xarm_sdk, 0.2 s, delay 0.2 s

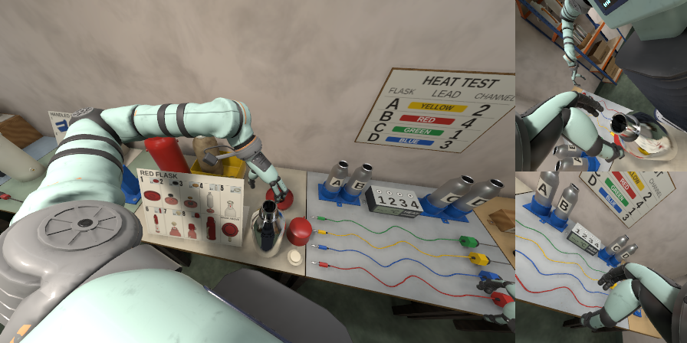R 354 -429 223, 0 0 -100, 99 -12 0, 54, tips 13 6 104, 17 73 105, 3 73 105. L 314 138 373, 2 0 -100, 11 99 0, 64, tips 13 -1 104, 18 -78 105, 3 -78 105. Base. Head 27 47. Camera 79 35 743, 59 31 -75, 45 -89 -2
right.set_servo_cartesian([354.1, -428.9, 222.7, -179.9, -0.2, 83.3])
right.set_gripper_position(569)
right.move_thumb(12.7, 5.9, 104.5)
right.move_index(17.4, 72.5, 105.4)
right.move_middle(3.0, 72.6, 105.0)
left.set_servo_cartesian([314.5, 137.5, 373.0, 179.8, 1.2, 173.8])
left.set_gripper_position(674)
left.move_thumb(12.9, -1.0, 104.3)
left.move_index(17.9, -77.6, 105.4)
left.move_middle(3.1, -77.6, 105.3)
base.move(0.0, 0.0, 0.0)
head.move(26.7, 46.9)

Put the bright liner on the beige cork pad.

right.set_servo_cartesian([354.0, -429.2, 222.7, -180.0, -0.2, 83.3])
right.set_gripper_position(570)
right.move_thumb(12.8, 5.9, 104.5)
right.move_middle(3.0, 72.0, 105.0)
left.set_servo_cartesian([302.6, 119.9, 371.8, 179.9, 0.0, 171.8])
left.set_gripper_position(673)
left.move_thumb(12.5, -0.7, 104.4)
left.move_index(17.9, -77.7, 105.3)
left.move_middle(3.1, -77.8, 105.3)
